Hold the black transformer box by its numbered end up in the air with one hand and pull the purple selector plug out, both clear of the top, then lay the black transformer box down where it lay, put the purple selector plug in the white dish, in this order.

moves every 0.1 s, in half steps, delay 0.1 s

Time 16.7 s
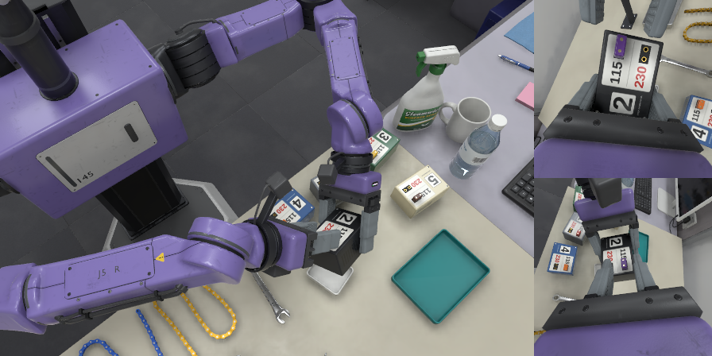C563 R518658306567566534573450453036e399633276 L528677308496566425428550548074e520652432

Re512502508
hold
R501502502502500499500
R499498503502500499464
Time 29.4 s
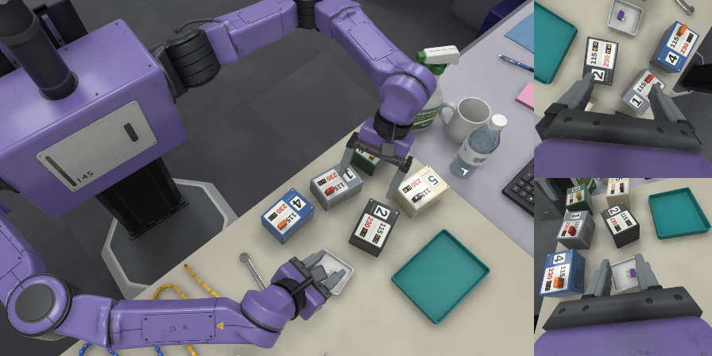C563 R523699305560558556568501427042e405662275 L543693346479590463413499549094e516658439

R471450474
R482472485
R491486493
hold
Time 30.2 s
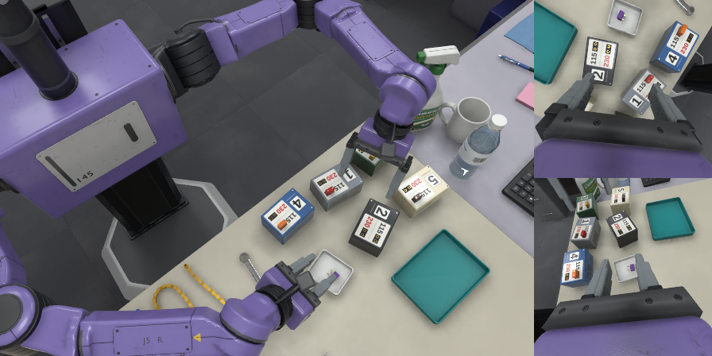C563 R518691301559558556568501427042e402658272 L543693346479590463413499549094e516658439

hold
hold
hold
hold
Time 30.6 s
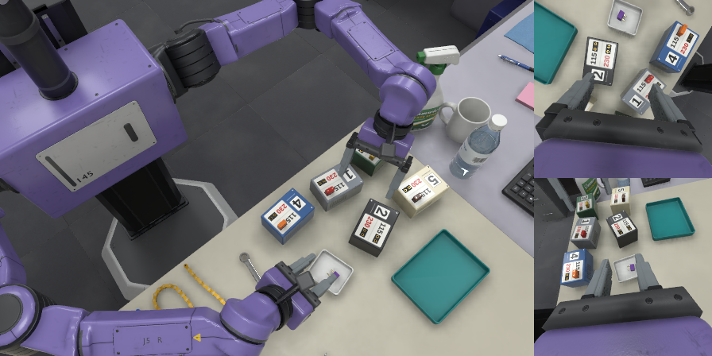C563 R518691301559558556568501427042e402658272 L543693346479590463413499549094e516658439

hold
hold
hold
hold
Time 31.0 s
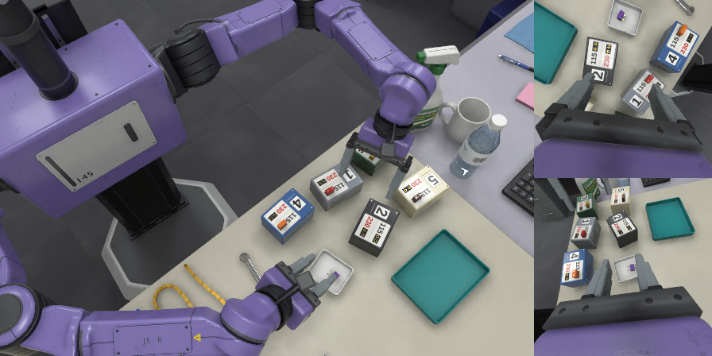C563 R518691301559558556568501427042e402658272 L543693346479590463413499549094e516658439

done
